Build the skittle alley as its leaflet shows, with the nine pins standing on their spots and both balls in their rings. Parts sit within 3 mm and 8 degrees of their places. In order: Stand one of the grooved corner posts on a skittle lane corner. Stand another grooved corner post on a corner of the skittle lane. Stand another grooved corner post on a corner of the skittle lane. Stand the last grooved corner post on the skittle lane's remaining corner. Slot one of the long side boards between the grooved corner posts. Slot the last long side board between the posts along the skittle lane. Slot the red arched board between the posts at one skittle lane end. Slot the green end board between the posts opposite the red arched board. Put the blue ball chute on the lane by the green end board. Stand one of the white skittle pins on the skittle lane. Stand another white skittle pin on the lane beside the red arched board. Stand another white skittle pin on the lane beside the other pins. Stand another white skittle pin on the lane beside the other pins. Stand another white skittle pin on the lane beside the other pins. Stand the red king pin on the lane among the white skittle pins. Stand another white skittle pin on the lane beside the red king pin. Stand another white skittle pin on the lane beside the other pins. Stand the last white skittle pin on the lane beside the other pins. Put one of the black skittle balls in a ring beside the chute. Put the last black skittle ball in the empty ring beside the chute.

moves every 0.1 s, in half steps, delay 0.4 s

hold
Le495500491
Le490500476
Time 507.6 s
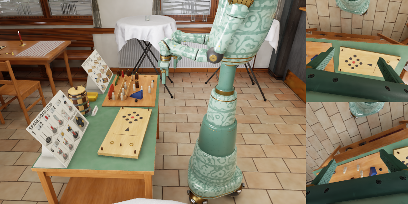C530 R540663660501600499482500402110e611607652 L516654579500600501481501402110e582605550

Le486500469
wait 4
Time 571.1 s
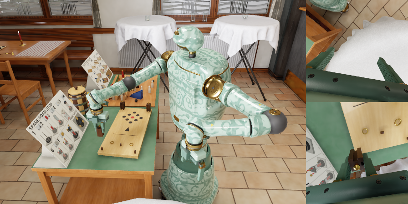C530 R422702504500600500599500483029e458656567 L538689422500600501546501411110e611626422

hold
hold
R502502499
R501516497
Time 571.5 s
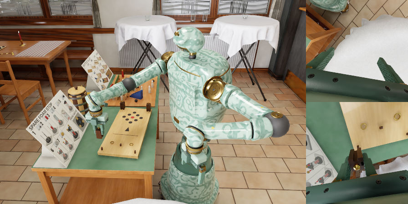C530 R422702501500600500599500483029e458656564 L538689419500600501546501411110e611626418

R502534495500498500500
R504548491500496500500
R503552489501496502500
R503542492
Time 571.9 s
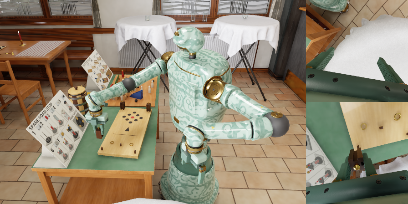C530 R422702501500600500599500483029e458656564 L538689419500600501546501411110e611626418

R503530494498498501500
R501516497
hold
hold
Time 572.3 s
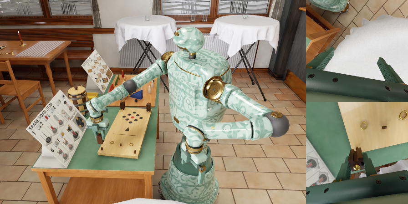C530 R422711500500600501599500485029e461658561 L538689419500600501546501411110e611626418

hold
hold
hold
R501502502
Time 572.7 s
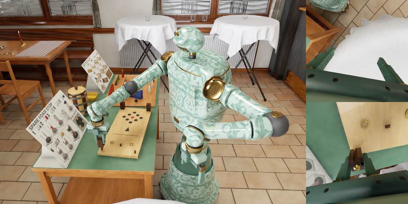C530 R423716499500600500599500486029e462660560 L538689419500600501546501411110e610626419

R500506500
R500510500
R500510500
R500510500
R500510500
R500510500
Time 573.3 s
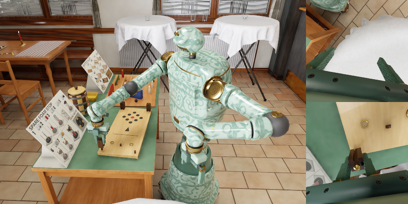C530 R423717499500600500599500486029e462660560 L538689419500600501546501411110e611626418

R500510500
R500510500
R500510500
R502510499
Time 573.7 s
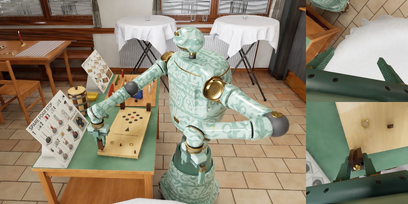C530 R423719499500600500599500486029e463660559 L538689419500600501546501411110e610626418

R502510499
R500510500
R500508500
hold
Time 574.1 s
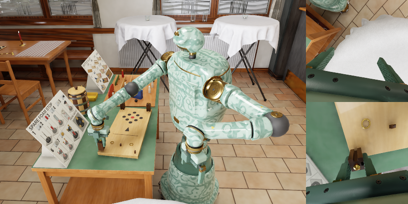C530 R422722499500600500599500486029e463661558 L538689419500600501546501411110e610626418

hold
R502502499500500500519
hold
hold
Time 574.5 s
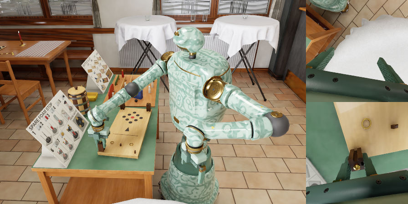C530 R422724499500600500599500486029e464661558 L538689419500600501546501411110e610626418

hold
R501486502
R501462502
R502438508
R503420519500504500500
